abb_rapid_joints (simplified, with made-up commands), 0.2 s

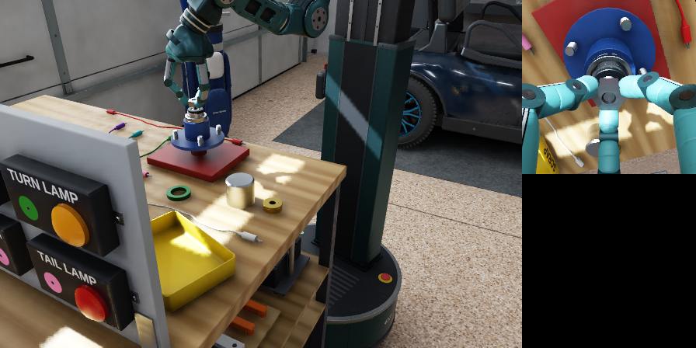R joints 5 12 103 -22 -82 -149, 492 -76 995, 0 0 -100, -77 63 0, 21, tips 0 -19 151, 16 9 151, -16 9 151. Torso joints 835. Base. Camera 1040 665 1308, -63 -61 -49, -70 72 0
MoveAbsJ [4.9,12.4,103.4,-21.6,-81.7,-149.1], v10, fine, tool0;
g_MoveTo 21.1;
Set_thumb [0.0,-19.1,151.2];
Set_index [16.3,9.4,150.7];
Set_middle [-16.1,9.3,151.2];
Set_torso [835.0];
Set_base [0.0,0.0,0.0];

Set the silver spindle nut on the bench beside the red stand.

MoveAbsJ [4.9,12.6,103.9,-21.6,-82.4,-149.4], v20, fine, tool0;
g_MoveTo 6.5;
Set_thumb [0.0,-3.0,143.2];
Set_index [-4.4,-2.8,138.2];
Set_middle [5.6,-3.0,137.7];
Set_base [-0.1,0.0,0.0];
